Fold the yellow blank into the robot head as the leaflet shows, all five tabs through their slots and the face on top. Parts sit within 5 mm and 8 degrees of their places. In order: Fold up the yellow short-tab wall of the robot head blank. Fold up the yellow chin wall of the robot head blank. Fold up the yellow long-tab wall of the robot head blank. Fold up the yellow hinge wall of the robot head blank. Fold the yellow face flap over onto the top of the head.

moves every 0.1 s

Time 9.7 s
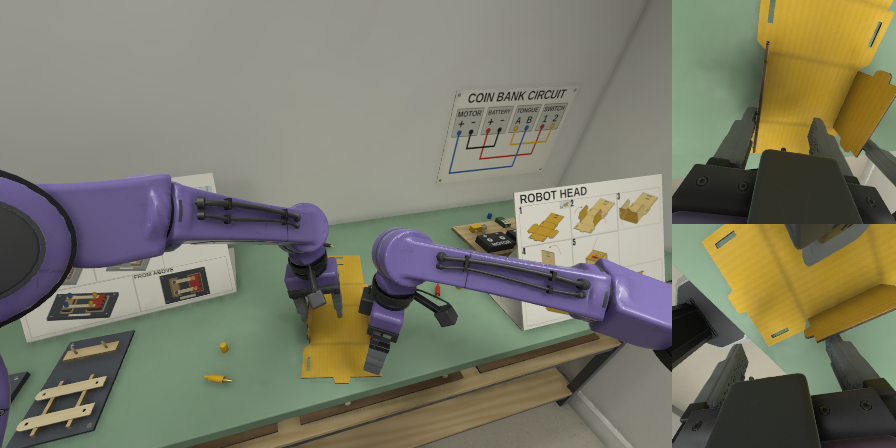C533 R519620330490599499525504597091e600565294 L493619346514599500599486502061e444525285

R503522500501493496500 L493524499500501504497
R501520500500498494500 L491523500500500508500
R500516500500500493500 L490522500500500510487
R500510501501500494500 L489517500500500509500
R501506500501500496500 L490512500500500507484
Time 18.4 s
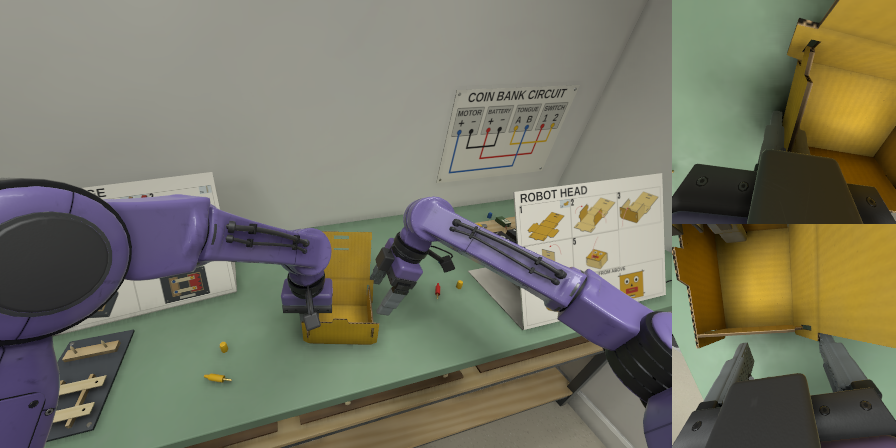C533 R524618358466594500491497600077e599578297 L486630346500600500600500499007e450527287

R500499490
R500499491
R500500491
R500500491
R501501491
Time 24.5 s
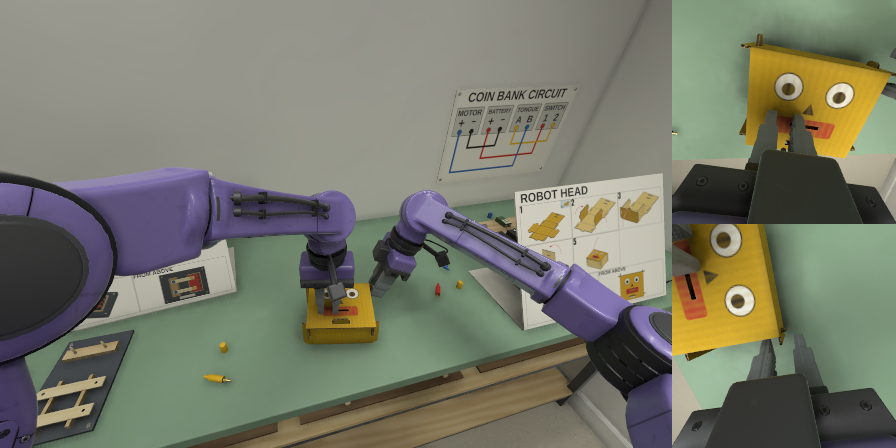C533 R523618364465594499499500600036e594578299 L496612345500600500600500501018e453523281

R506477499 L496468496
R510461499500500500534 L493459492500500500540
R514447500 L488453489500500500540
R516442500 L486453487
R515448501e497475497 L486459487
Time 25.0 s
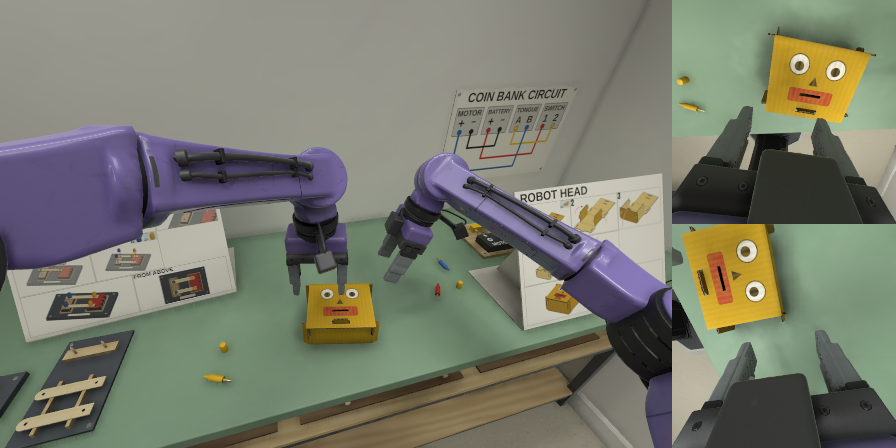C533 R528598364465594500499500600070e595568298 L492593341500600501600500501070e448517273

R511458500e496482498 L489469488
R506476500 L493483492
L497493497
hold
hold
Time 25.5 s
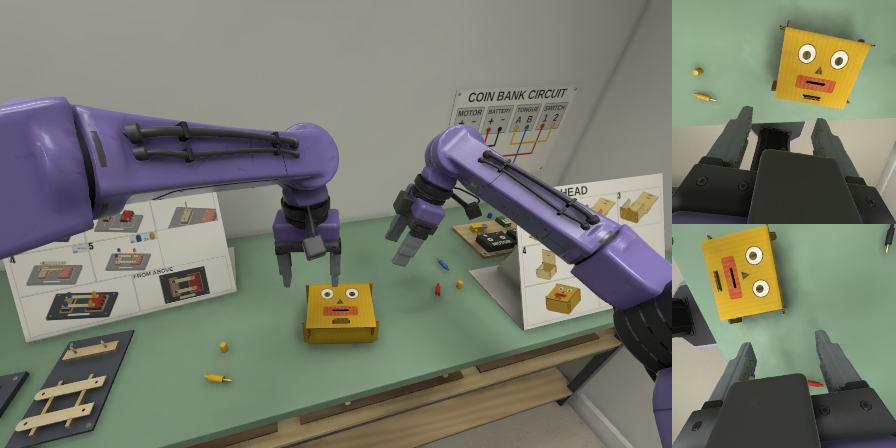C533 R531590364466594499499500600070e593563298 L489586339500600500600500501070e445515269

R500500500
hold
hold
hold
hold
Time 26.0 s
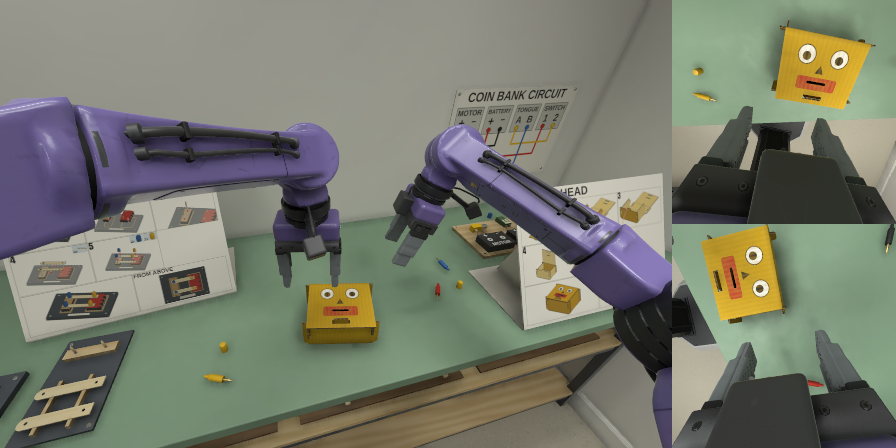C533 R531590364466594499499500600070e593563298 L489586339500600500600500501070e445515269

hold
hold
hold
hold
hold
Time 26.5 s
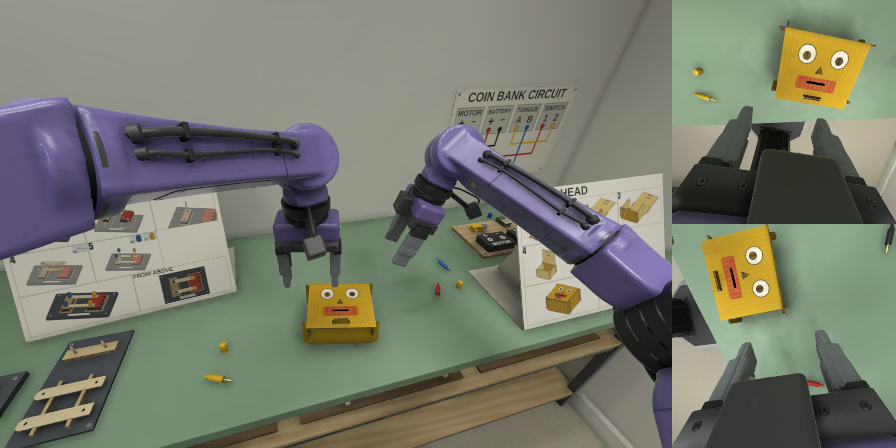C533 R531590364466594499499500600070e593563298 L489586339500600500600500501070e445515269

done
